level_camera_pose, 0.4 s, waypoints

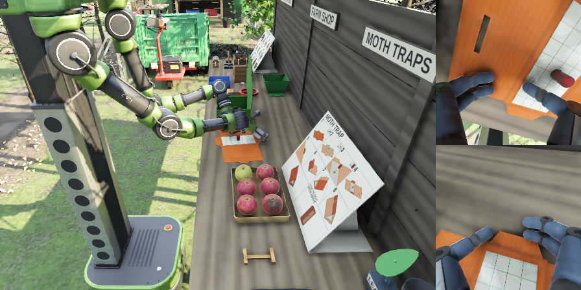R 200 716 1224, 68 66 31, 40 2 -92, 44, tips 0 -31 130, 12 30 131, -12 30 131. L 31 729 1257, 3 100 -4, 42 -5 -91, 43, tips 0 30 130, 12 -29 131, -12 -29 130. Base. Camera 732, -2 53 85, 100 3 0
R550679556568566531540502408044t500500500i500500500m500500500 L508682564503600496542495409043t500500500i500500500m500500500 B500500500

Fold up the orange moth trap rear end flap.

R546677556567568531540502408043m500499500 L507686564502600496542496409050t500504503i500496503m500496504
